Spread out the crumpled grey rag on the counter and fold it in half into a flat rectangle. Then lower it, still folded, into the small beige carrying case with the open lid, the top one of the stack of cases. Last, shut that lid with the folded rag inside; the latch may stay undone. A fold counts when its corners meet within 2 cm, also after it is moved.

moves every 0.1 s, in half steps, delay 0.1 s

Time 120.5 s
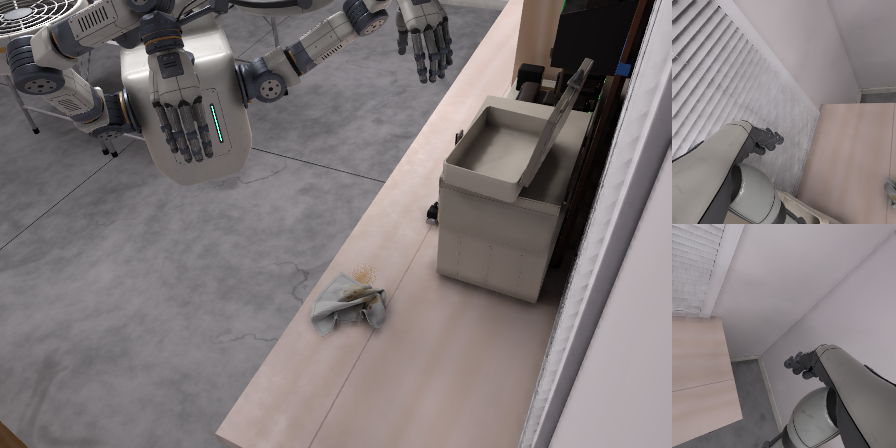C544 R433629446500600501531501405096t515488623i521606624m504606625r487607622l472604602e361605472 L526628492500600500470500595096t515512623i521394624m504394625r487393622l472396602e506630556

hold
R500504500 L500504500
R500514500e500514500 L500514500e500514500
R500528500e502530501 L500528500e498528499
R500542500e500540500 L500540500e500540500
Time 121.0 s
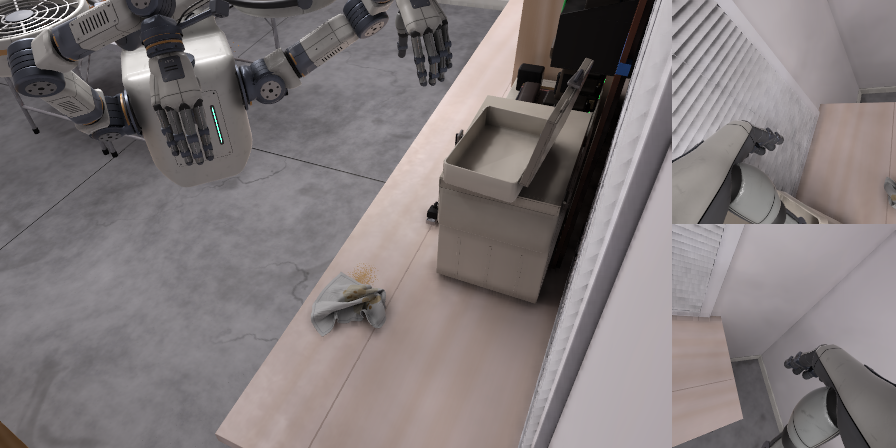C544 R433632446500600501531501405096t515488623i521606624m504606625r487607622l472604602e361608472 L526631492500600500470500595096t515512623i521394624m504394625r487393622l472396602e506633556

R500550500e498542496 L500550500e503548502
R500550500e498542496 L500550500e503550502
R500542500e500542500 L500544500e502542501
R500542500e500542500 L500542500e500542500
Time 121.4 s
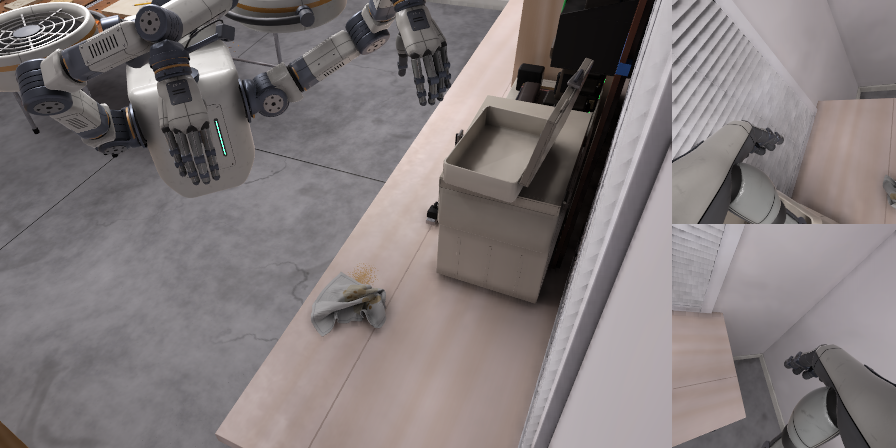C544 R433642446500600501531501405096t515488623i521606624m504606625r487607622l472604602e360615471 L526640492500600500470500595096t515512623i521394624m504394625r487393622l472396602e506641557

R500540500e500540500 L500540500e500540500
R500538500e500540500 L500538500e500538500
R500536500e502540501 L500536500e498536499
R500540500e500542500 L500540500e500540500
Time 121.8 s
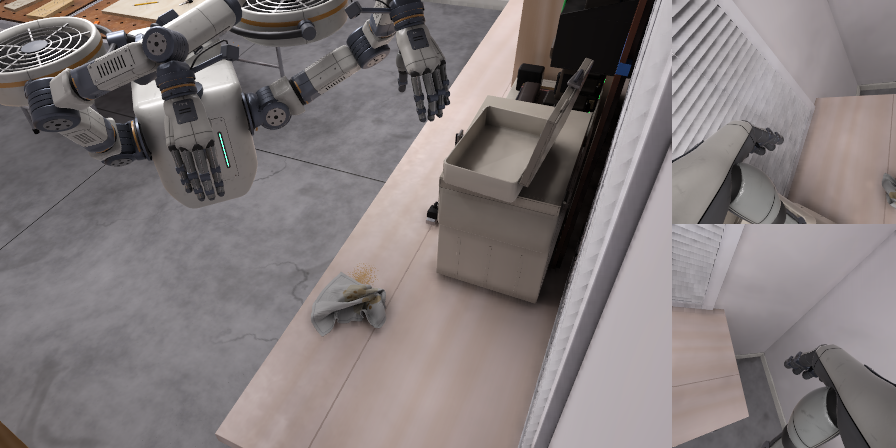C544 R433652446500600501531501405096t515488623i521606624m504606625r487607622l472604602e360627471 L526650492500600500470500595096t515512623i521394624m504394625r487393622l472396602e506652557

R500540500e500540500 L500540500e500540500
R500538500e500538500 L500538500e500538500
R500532500e502538504 L500534500e497534498
R500518500e504528505 L500520500e495520497
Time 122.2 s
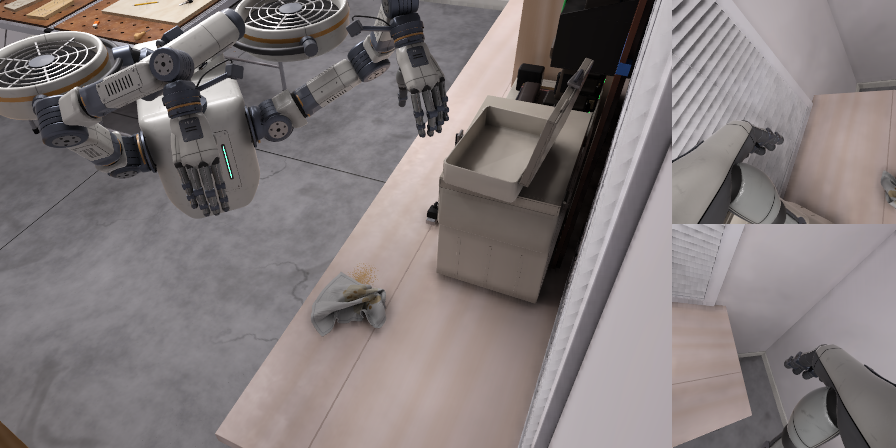C544 R433659446500600501531501405096t515488623i521606624m504606625r487607622l472604602e360633471 L526658492500600500470500595096t515512623i521394624m504394625r487393622l472396602e506659557

Le497508498
hold
L500500500
hold
hold
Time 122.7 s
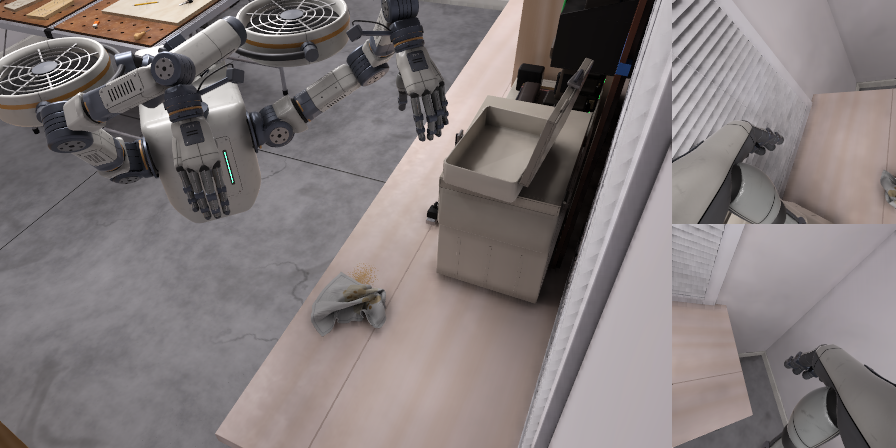C544 R433661446500600501531501405096t515488623i521606624m504606625r487607622l472604602e361637472 L526659492500600500470500595096t515512623i521394624m504394625r487393622l472396602e506661556

R500502500
R503506499503500499500
R510514504507498497500
R521522508511496493500
R528532513517496487500e500508488
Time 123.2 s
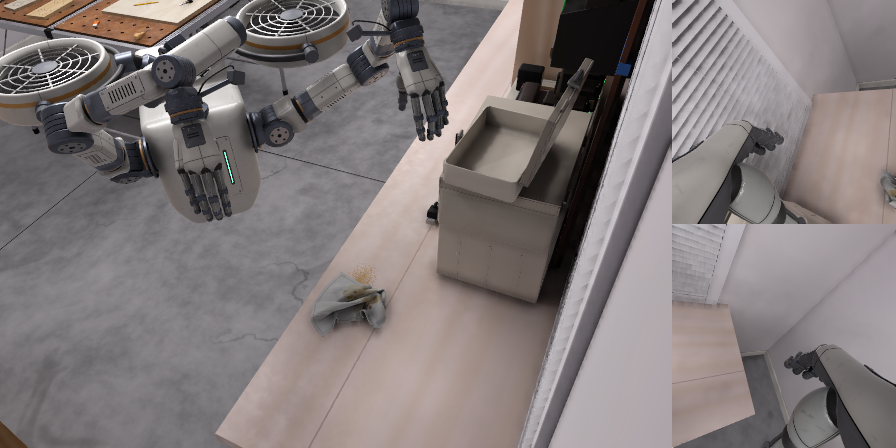C544 R434662447501600503531503405096t515488623i521606624m504606625r487607622l472604602e361638471 L526659492500600500470500595096t515512623i521394624m504394625r487393622l472396602e506661556

R534540517523496486500e500510488
R542548524529496483500e504516482
R548554533537498478500e505522477
R551556539545500477500e503526473
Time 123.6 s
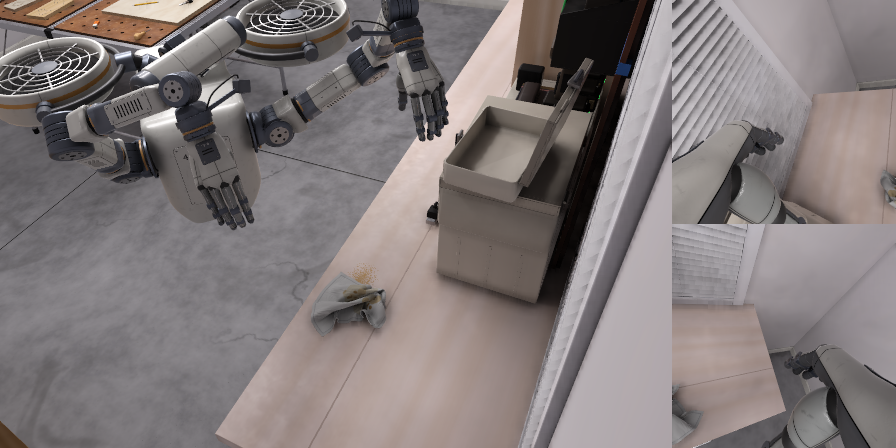C544 R444672452513596524536518408096t515488623i521606624m504606625r487607622l472604602e362642466 L526659492500600500470500595096t515512623i521394624m504394625r487393622l472396602e506662556

R551554546551504475500e504530472
R554552553558508475500e505534470
R555546556566514473500e505538470
R555538556575520474500e503544469
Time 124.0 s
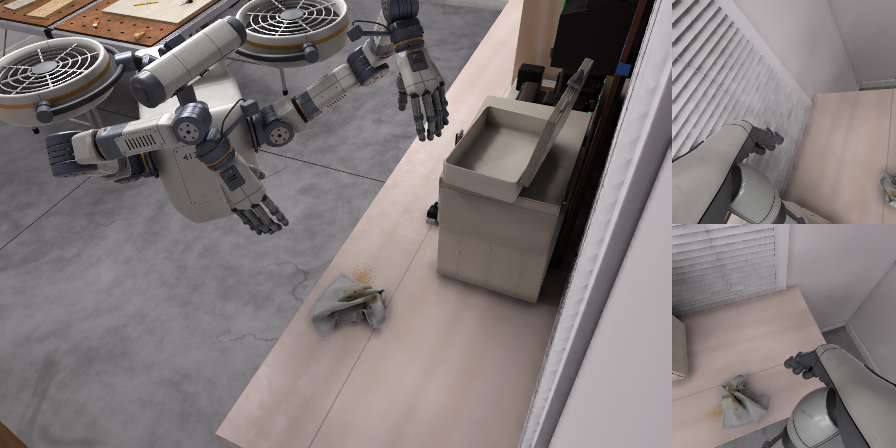C544 R456683465531574559538547420096t515488623i521606624m504606625r487607622l472604602e363649460 L526659492500600500470500595096t515512623i521394624m504394625r487393622l472396602e506661556

R554532553583526477500e504548467
R552524545588534480500e504550467
R549522531594542486500e503556469
R547522511600548492500e501560472
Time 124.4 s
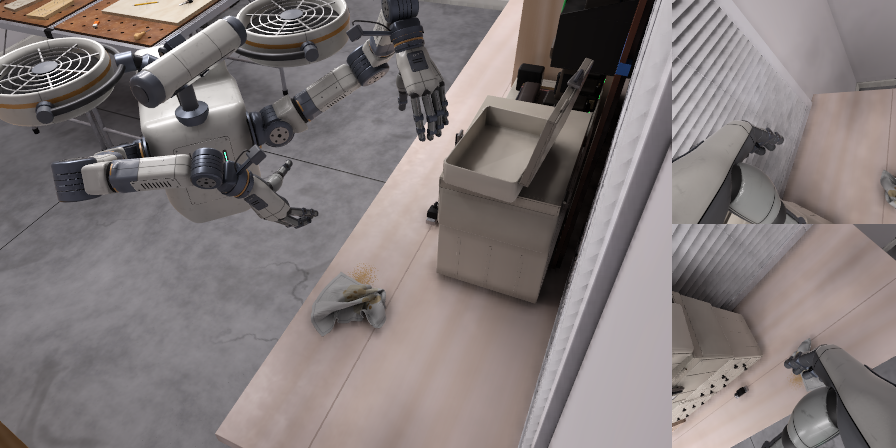C544 R468687475553528580536578449096t515488623i521606624m504606625r487607622l472604602e364657455 L526659492500600500470500595096t515512623i521394624m504394625r487393622l472396602e506661556

R544528490603554498500e502562475
R539544472607560506500e500566477
R529564457607564513500e498566480
R517592447608568523500
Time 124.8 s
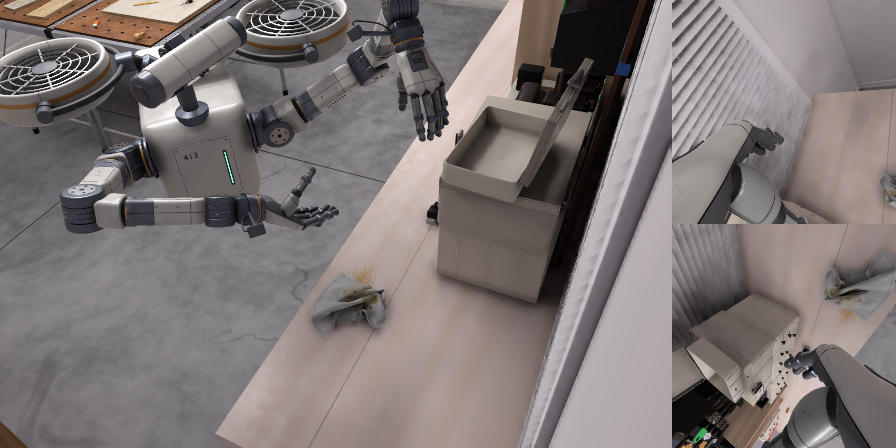C544 R478691473582472550528596507096t515488623i521606624m504606625r487607622l472604602e364671449 L526660492500600500470500595096t515512623i521394624m504394625r487393622l472396602e506662556

R502620444606572531500
R484644450601572538500
R466664460600574544500
R454666471595574548500e502570501
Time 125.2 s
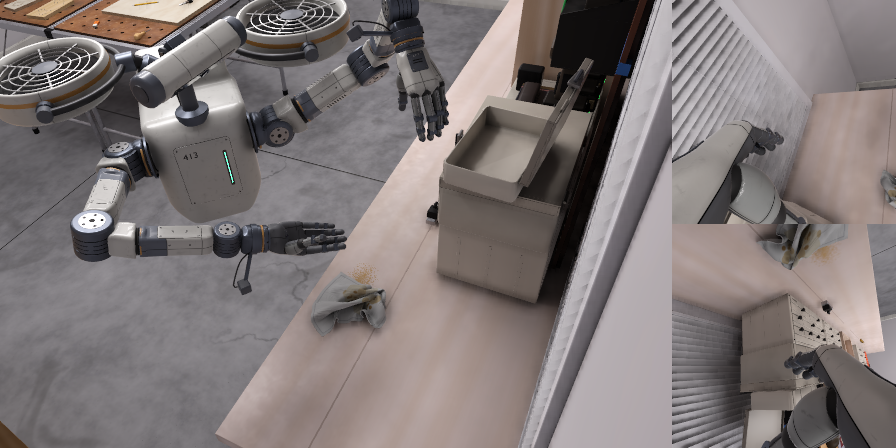C544 R480717459595481477530571564096t515488623i521606624m504606625r487607622l472604602e363686446 L526660492500600500470500595096t515512623i521394624m504394625r487393622l472396602e506661556

R454642483583568545500e501560503
R460614489573560541500e510550506
R475580491561552534500e515536507
R485558498555544530500e519528507
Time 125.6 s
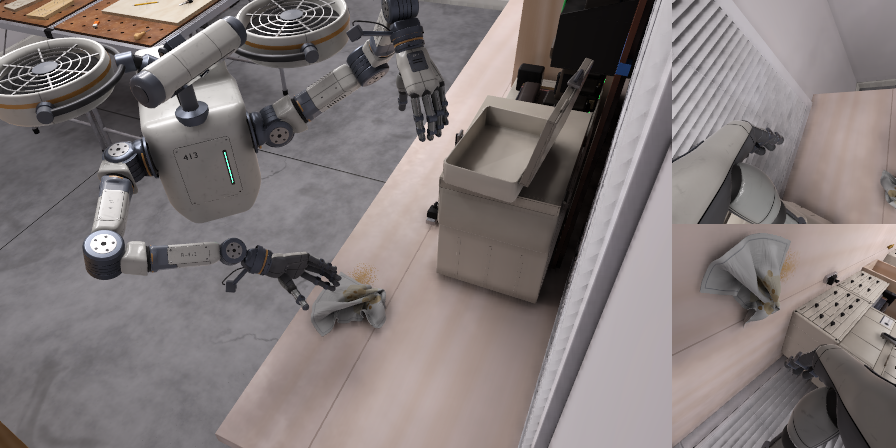C544 R468753453564546438553532578096t515488623i521606624m504606625r487607622l472604602e365702447 L526660492500600500470500595096t515512623i521394624m504394625r487393622l472396602e506661556

R489546507554538527500e519526507
R490536515552534523500e516526508
R492532524552532523500e515526510
R491526530550526522500e515524510
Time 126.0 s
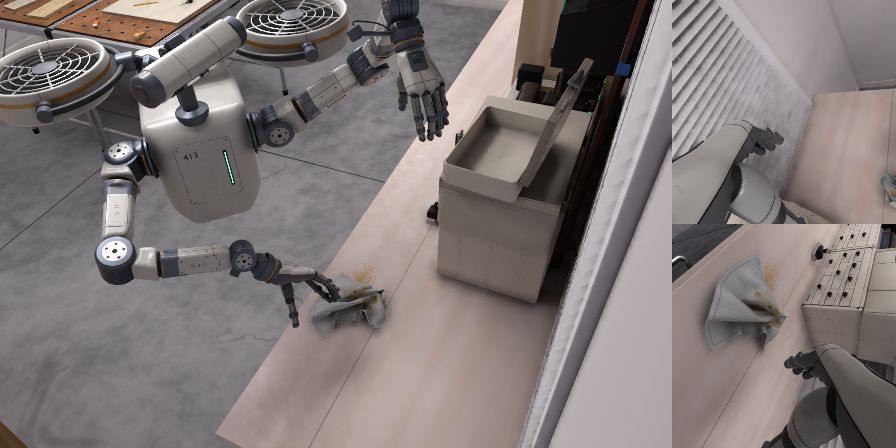C544 R465764456535579450570514570096t515488623i521606624m504606625r487607622l472604602e369708449 L526660492500600500470500595096t515512623i521394624m504394625r487393622l472396602e506661556

R492518535547520520500e514520509
R493512538543518518500e511522509
R494508536538516514500e509518508
R496504533535512512500
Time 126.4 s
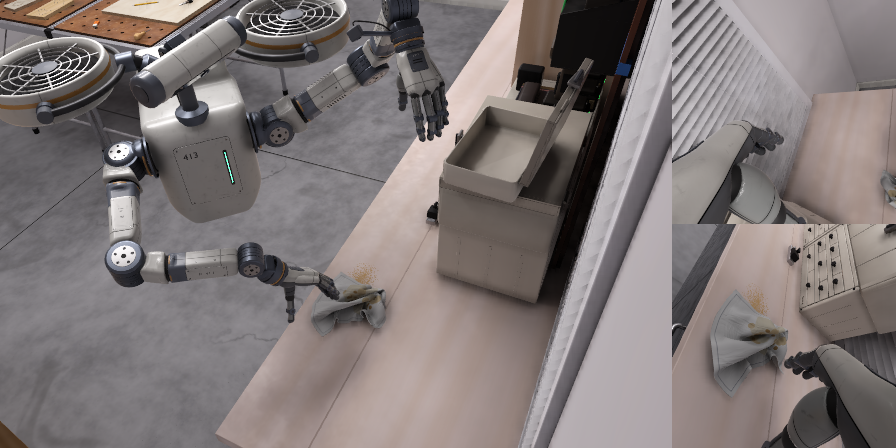C544 R462768464516596477579501561096t515488623i521606624m504606625r487607622l472604602e371712451 L526660492500600500470500595096t515512623i521394624m504394625r487393622l472396602e506661556

R497500531531508510500
R497498527525506509500
R499496521519506507500
R498498515514504504500
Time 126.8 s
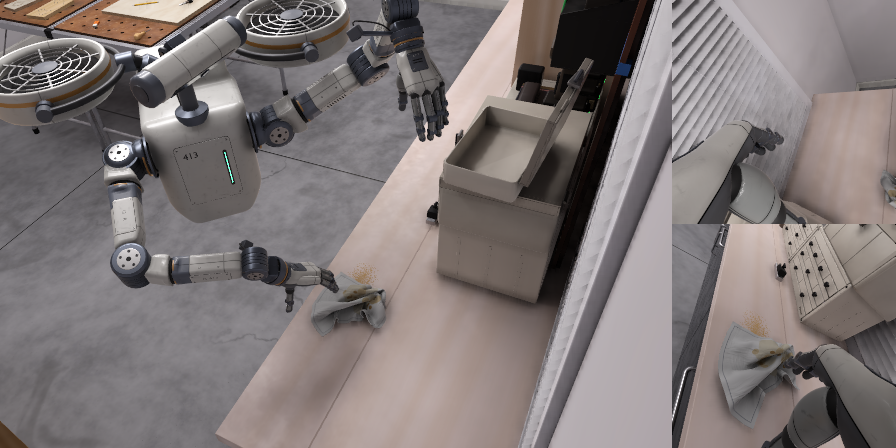C544 R461768472508600498583495555096t515488623i521606624m504606625r487607622l472604602e373714452 L526660492500600500470500595096t515512623i521394624m504394625r487393622l472396602e506661556

R499498509510502504500
hold
hold
R502504501t500502501i500498501m500498500r500498500l500498501 L486520489500506500500t500498501i500502501m500502500r500502500l500501501
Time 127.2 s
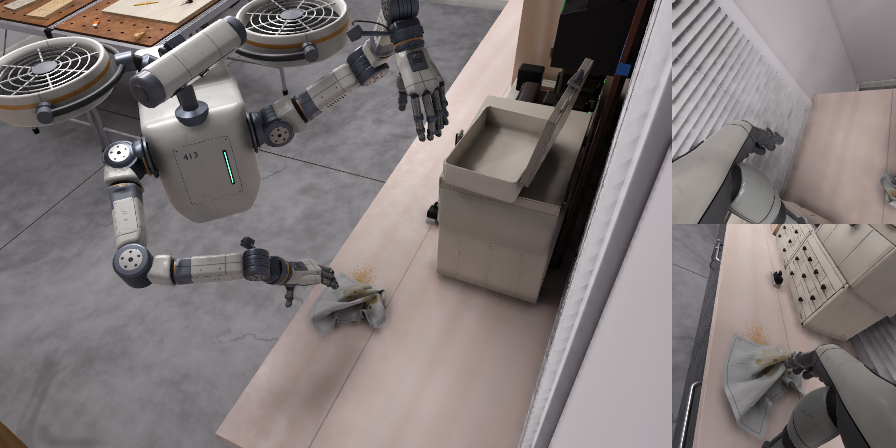C544 R461768473505600504584493554096t515488623i521606624m504606625r487607622l472604602e373715452 L526660492500600500470500595096t515512623i521394624m504394625r487393622l472396602e506661556

R502508504t500506502i500497501r500494500l500496502 L469544478500514500500t500495502i500503501r500506500l500504502
R505510503t500504501i500496501m500496500r500496500l500498501 L456564468500520500500t500496501i500504501m500504500r500505500l500503502
R507510504t500506501i500494501m500495500r500495500l500495503 L448574463500524500500t500493501i500506501m500505500r500505500l500506503
R507510504i500495500m500495500r500495500 L443582459500526500500t500495500i500505500m500505500r500505500
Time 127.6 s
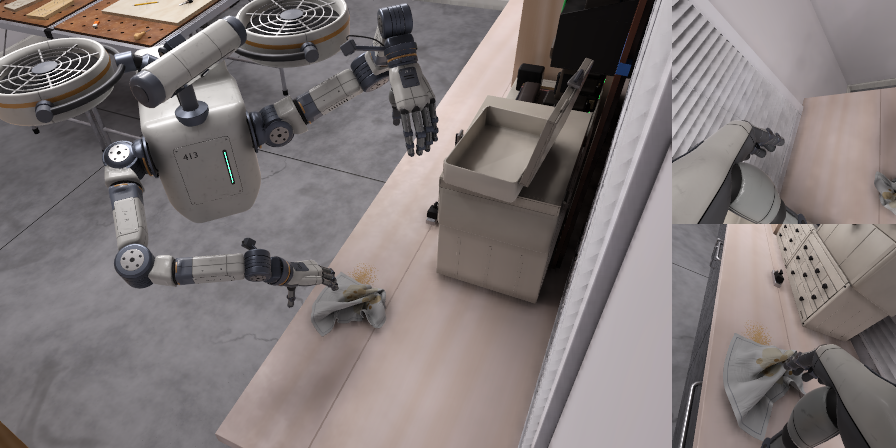C544 R462770474505600504584494554095t515492624i521601625m504603625r488602622l472601604e374716453 L519670487501600500481500598095t515508624i521399625m504397625r487399622l472399604e509670557

R505510503t500509500i500494500m500490500r500495500l500494503 L445584460499526502500t500491500i500506500m500510500r500505500l501505503
R505512503t500508500m500495500r500495500l500497501 L449586465499526502500t500492500m500505500r500505500l500501500
R507512504t500506499i500496500m500495500r500495500l501496501 L453588473499524502500i500504500m500505500r500505500l500502501
R507512504t500499499i500496500m500495500r500495500 L458594481499516502500t500500499i500504500m500505500r500505500l500504502
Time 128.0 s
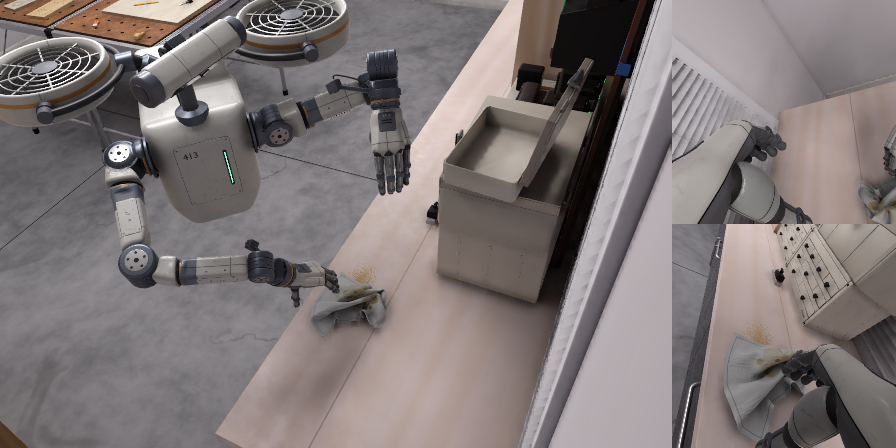C544 R463772475506600503584493554078t515502626i521595626m504595625r488596622l472595607e375717454 L508687479501600500499500600077t515498626i521405626m504406625r488404622l472405607e511678557

R507512504t500502499i500496500r500495500l500495502 L462600486t500498500i500504500r500505500l500505502
R507510504t500503500i500496500m500495500r500495500 L468600494500502500500t500496500i500504500m500505500r500505500l500504501
R505510503t500504500i500496500m500495500r500495500l500495502 L472602499t500497500i500504500m500505500r500505500l500504501
R505510503t500504500i500496500m500495500r500496500 L477602502t500497500i500504500r500504500l500502500e488574516
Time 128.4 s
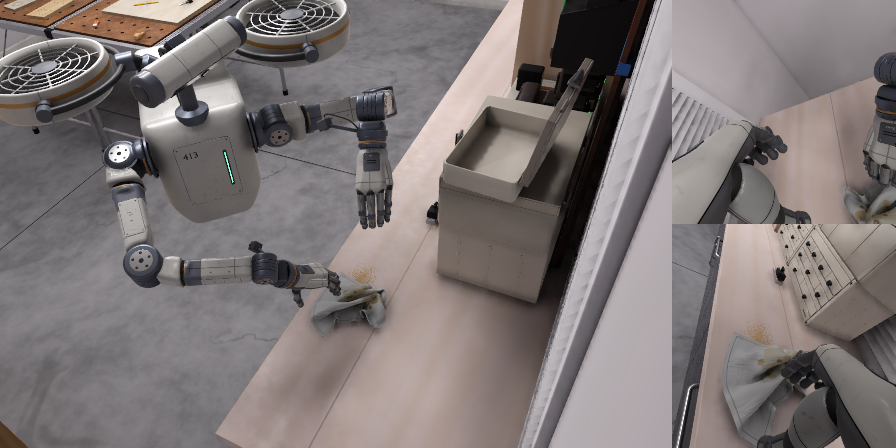C544 R465774476505600504584493554070t515504624i521590626m504589625r488590622l472590609e377718455 L500708476500600500506500600070t515495625i521410626m504411625r488411621l472411609e512692558

R507512504t500504500i500496500m500495500r500496500l500496500 L478604505t500497500i500504500m500505500r500504500l500501499e482568522
R507510504t500504500i500496500r500497500 L478604505i500504500r500503500l499499499
R507510504t500506500r500496500l500497500 L477606507t500497500i500504500m500504500r500504500l499498499
R505510503t501518498i500491499m500495499 L479600508t500497500i500504500l499497498
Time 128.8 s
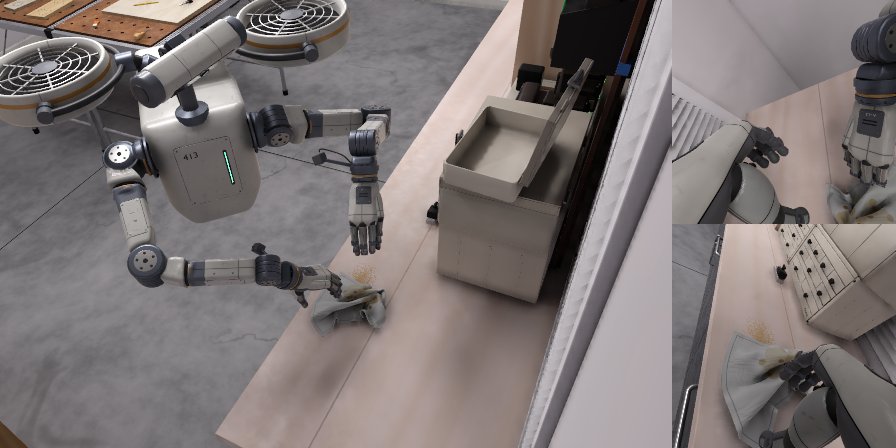C544 R466777477505600504584493554060t515509625i521585626m504583625r488584622l472585609e378719456 L494731477500600500506500600061t515492625i521415626m504416625r488416621l474418611e508708563

R507512504t500501500i500499500m500499500r500497500l500498500 L476602511t500497500i500504500m500503500r500503500l499492498
R507512504t500508499i500494500m500495500 L476600520t500496500
R506510506t499492500i500502500m500501500r500501500l500501500 L474596531497498501500m500501500r500499500
R506512506m500501500r500501500 L472592544496492500500t500499500i500499500m500499500r500499500l500502500e432542563
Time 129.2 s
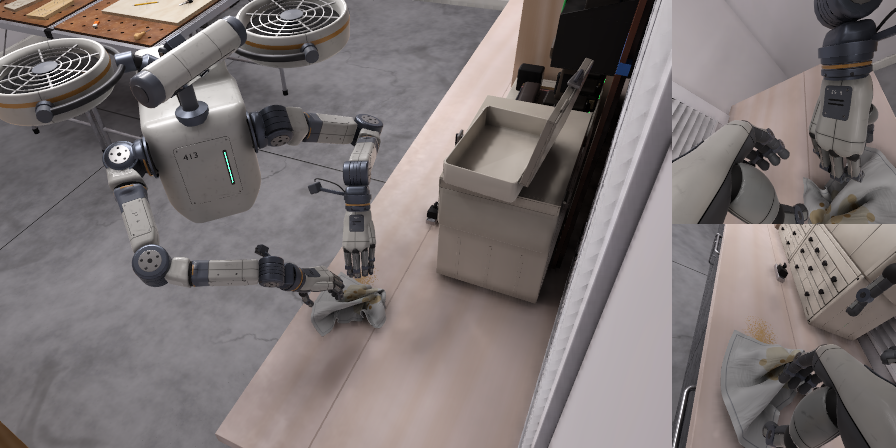C544 R468779478505600504584493554045t515519624i521579625m504579625r488581622l472583609e380721457 L489757481500600500506500600052t515488625i521420626m504420625r488419622l472411609e497722572

R507512504501500498500t500492500i500505500m500504500r500503500l500503500 L472584556494490499500t500503500i500497500m500497500r500497500e418532571
R507512504 L471580565494490499500e406520578
R510508504t500497500i500503500m500503500r499504500l500502500 L468574570494490501500t500503500i501496500m500497500r500497500l500499499
R511502502r500503500 L471564565496492502500
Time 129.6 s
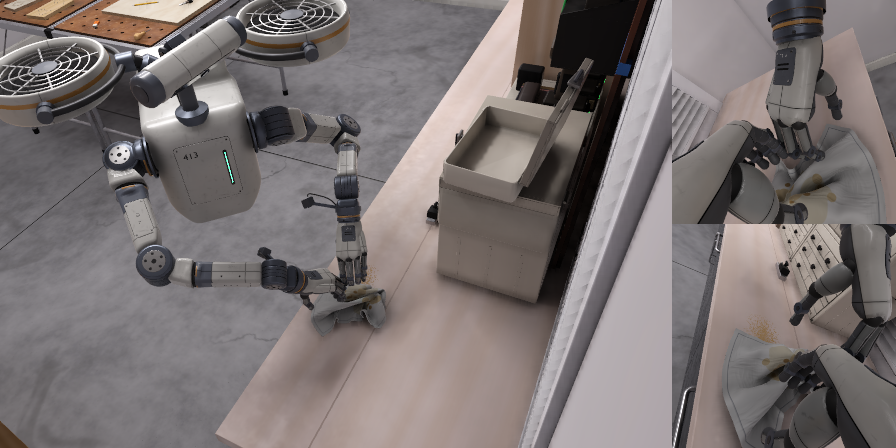C544 R468783479505600504584494554055t515511624i521583625m506579625r488583622l472586609e382723459 L484774493501600494498506600059t515489625i518413625m504417625r488416622l473414610e478727589

R513496499m498507500 L473554551501494503500i504505501r500499500
R506500501m498505500 L489528526i502503500
Rm499501500
hold
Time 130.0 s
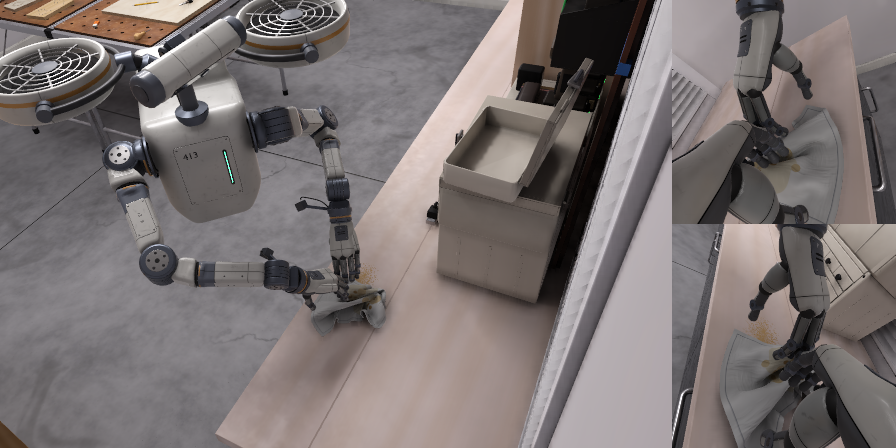C544 R470783479506600504584493554060t515510624i521584625m504585625r488585622l472587610e382723460 L479783502500600493493507600059t515490625i521415626m504416625r488415622l473413609e469725595

hold
Li500499500
hold
L498510499
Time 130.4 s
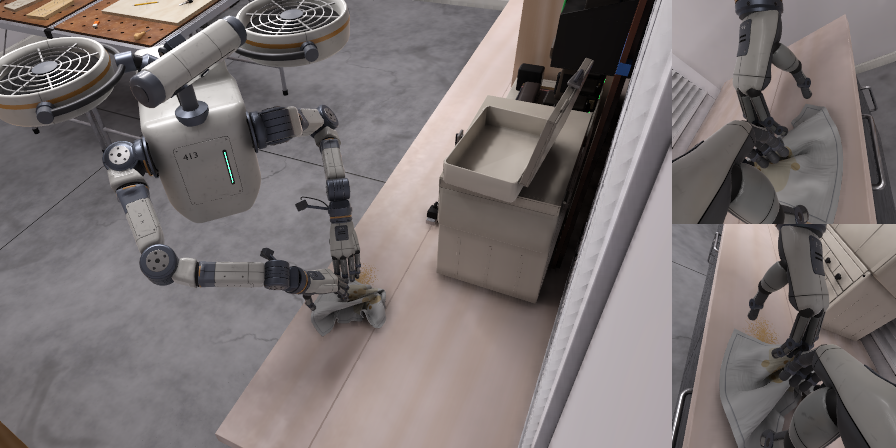C544 R470783479506600504584493554060t515510624i521584625m504585625r488585622l472587610e382723460 L480783502500600493494507600059t515490625i521416625m504416625r488415622l473413609e470725594

L495528497
L493536496
L497534498
L497530501
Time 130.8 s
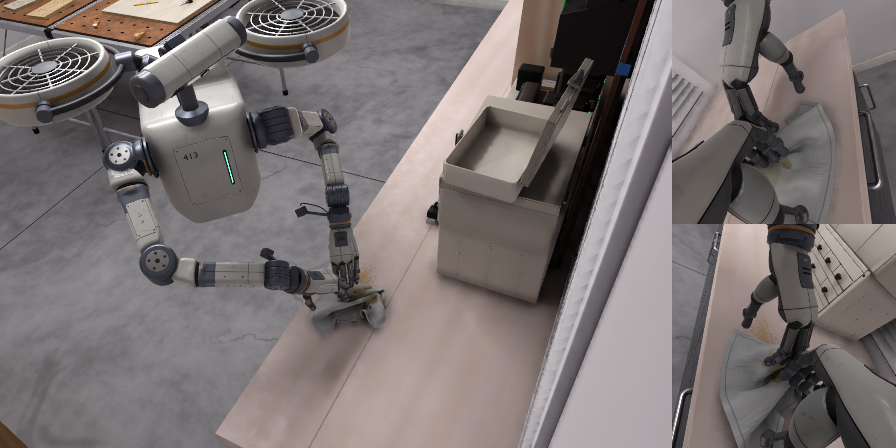C544 R470783479506600504584493554060t515510624i521584625m504585625r488585622l472587610e382723460 L479789501500600493494507600059t515490625i521416625m504416625r488415622l473413609e469727593

L499528502
L500524500
L501520498
L500512500
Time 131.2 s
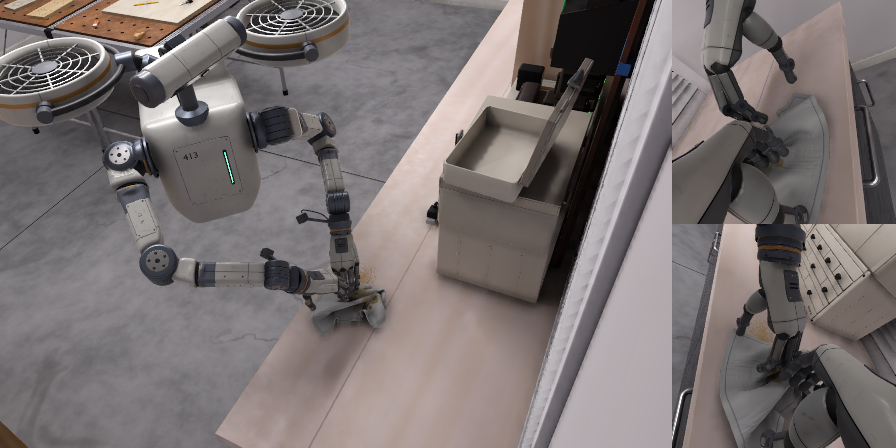C544 R470783479506600504584493554060t515510624i521584625m504585625r488585622l472587610e382723460 L479795501500600493494507600059t515490625i521416625m504416625r488415622l473413609e468729592

hold
L500500500
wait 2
L500506500
L500512500
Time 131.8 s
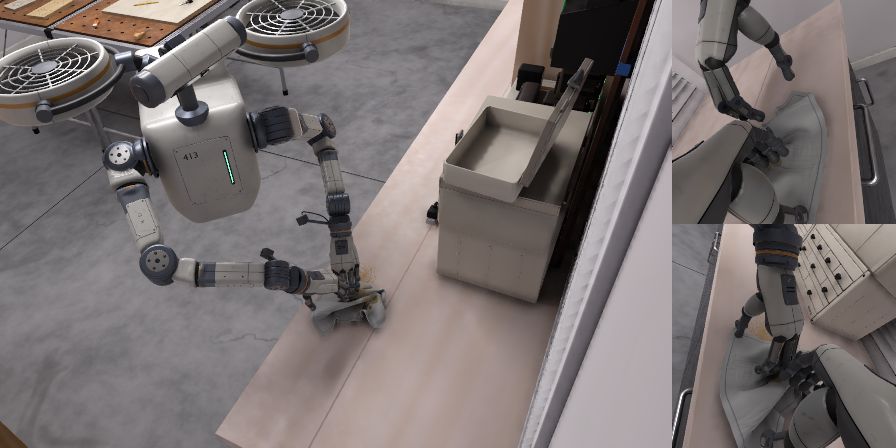C544 R470783479506600504584493554060t515510624i521584625m504585625r488585622l472587610e382723460 L479796501500600493494507600059t515490625i521416625m504416625r488415622l473413609e468730592

hold
L501508503500500500500
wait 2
L499510502
L500512500
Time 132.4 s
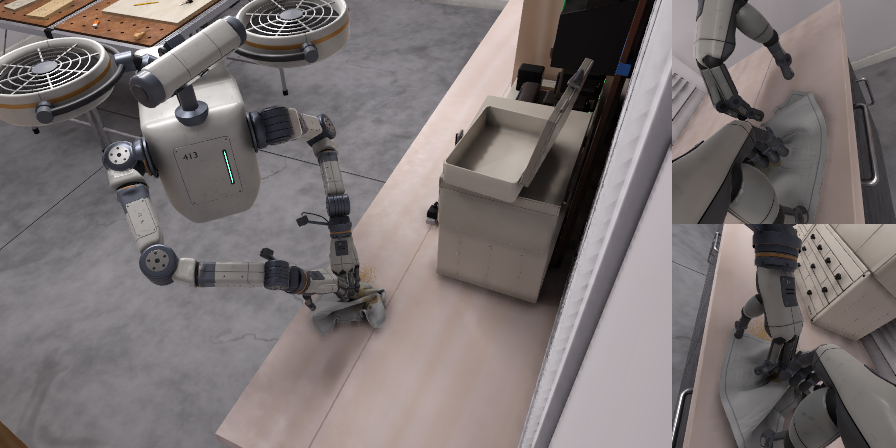C544 R470783479506600504584493554060t515510624i521584625m504585625r488585622l472587610e382723460 L479797501501600493494507600060t515491625i521416625m504416625r488415622l473413609e468730591

L501512503t500499500
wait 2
L501512503t500498500
Lr500505500l500505500
Lt501488500i500506500m500503500r500506500l500506500
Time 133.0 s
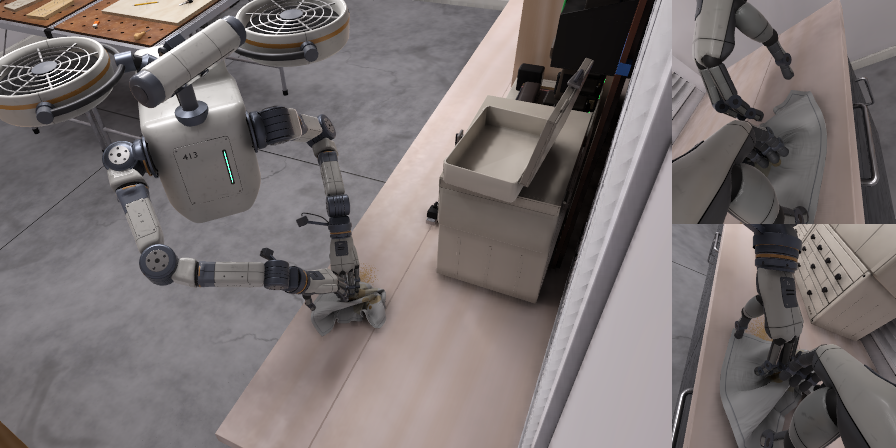C544 R470783479506600504584493554060t515510624i521584625m504585625r488585622l472587610e382723460 L479797501501600494494506600060t515491624i521416625m504416625r488416622l473414609e468731591

L501514503t501477497i499512499m500506499
Lt503465493i499518498m500510498r500503500l500503500
L500516500t503465491i499517497m500511498r500505500l500505500
Lt502478493i500514497m500512498r500509500l500509500
